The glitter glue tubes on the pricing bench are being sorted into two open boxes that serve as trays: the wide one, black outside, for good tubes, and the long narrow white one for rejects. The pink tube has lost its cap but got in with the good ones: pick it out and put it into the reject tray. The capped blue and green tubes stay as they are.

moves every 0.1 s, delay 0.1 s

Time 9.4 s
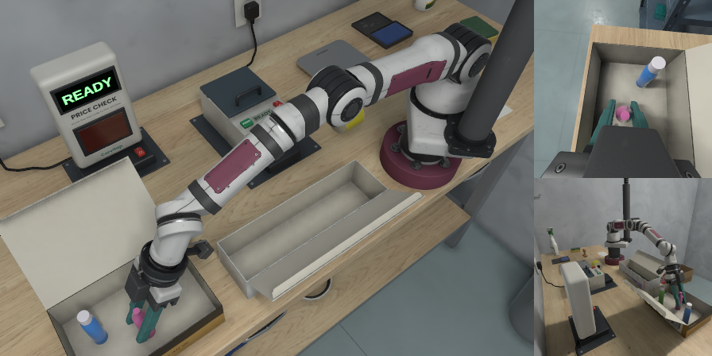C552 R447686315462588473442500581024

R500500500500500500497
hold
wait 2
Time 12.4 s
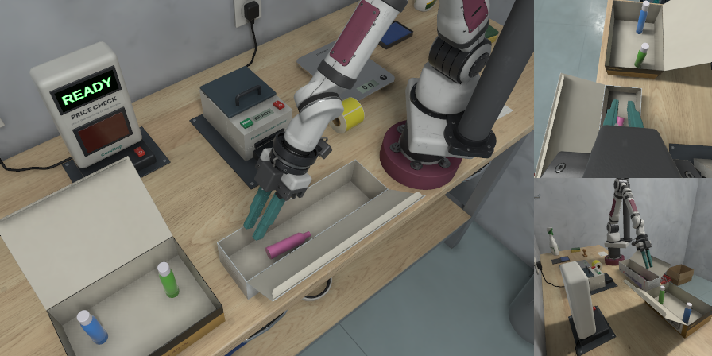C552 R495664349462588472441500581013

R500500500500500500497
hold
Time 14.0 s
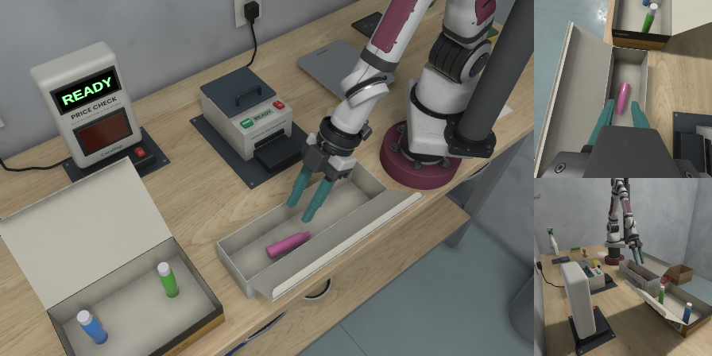C552 R516670363466590474439500579030

hold
hold
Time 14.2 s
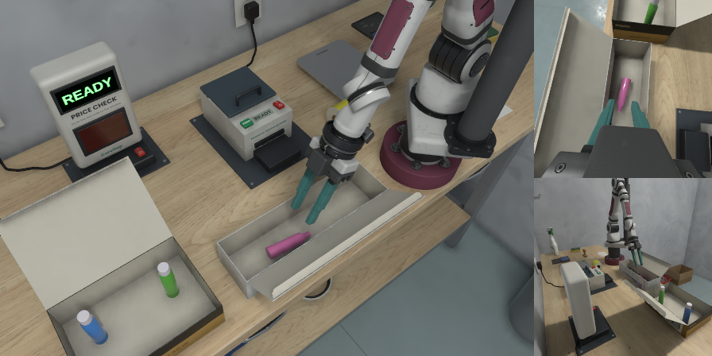C552 R517673363466590474439500579030

R500500500
hold
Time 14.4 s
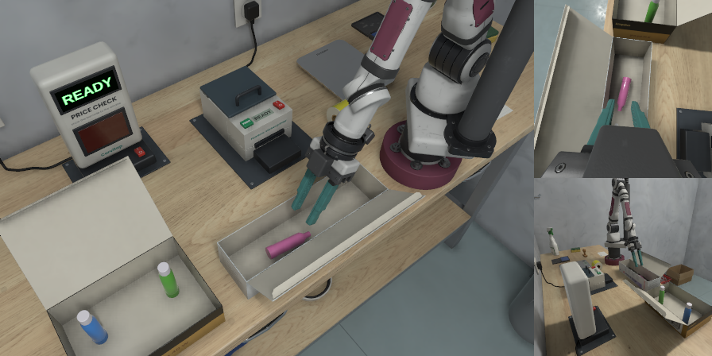C552 R517673363466591474439500579030

hold
R500507499500500500504
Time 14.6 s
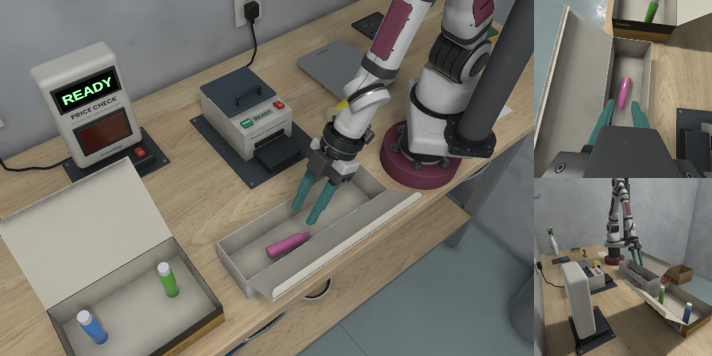C552 R517673363466591474439500580030

R499515499
R498523498
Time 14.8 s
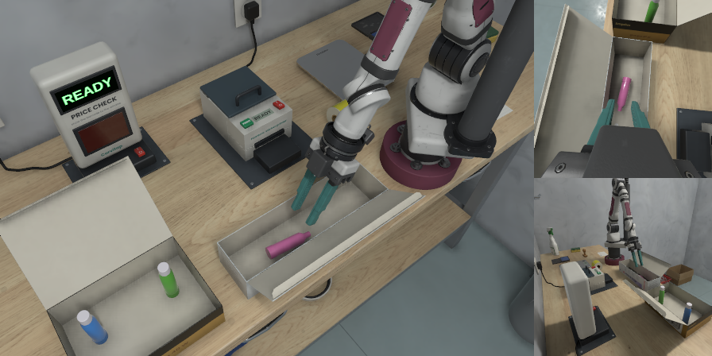C552 R517674363466591474439500580030

R497528498
R497529498
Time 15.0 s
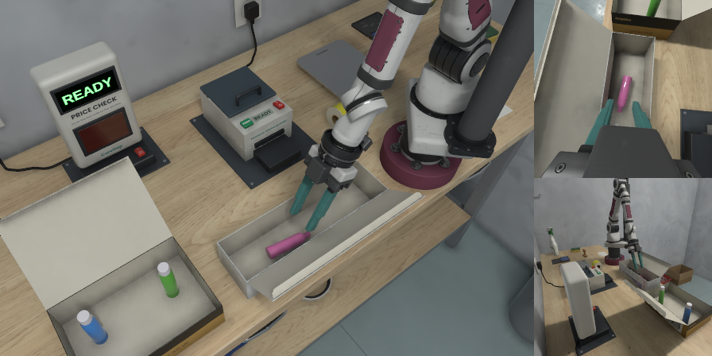C552 R516678362466591474439500580034

R497527498
R497522498
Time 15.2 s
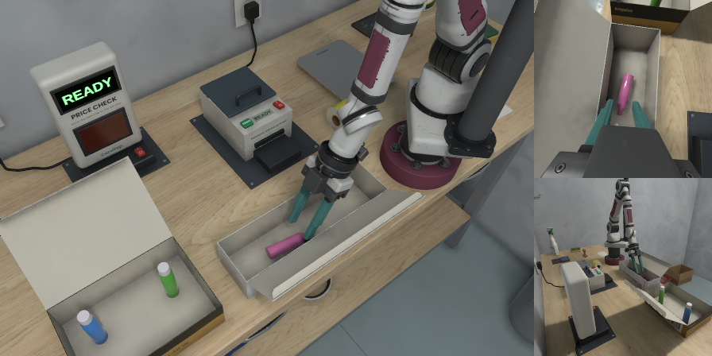C552 R516686362466591474439500580034

R498517498500500500497
R499512499
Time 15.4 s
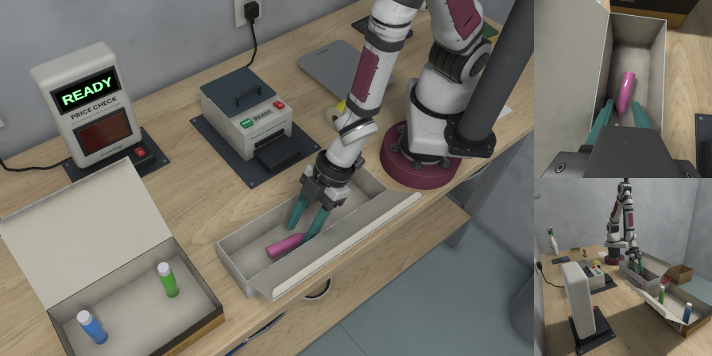C552 R515690361466591474439500579034

R499508500
R499504500
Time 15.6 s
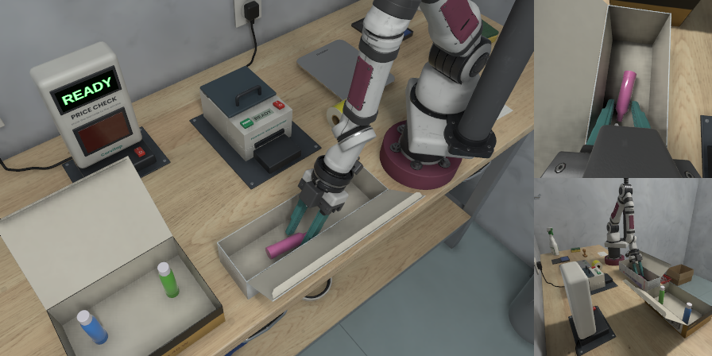C552 R515692361467591474439500580031

hold
hold
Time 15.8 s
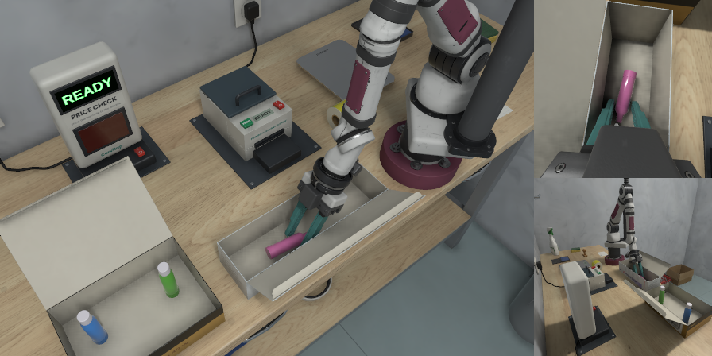C552 R515694361466591474439500579031

R500500500500500500497
hold
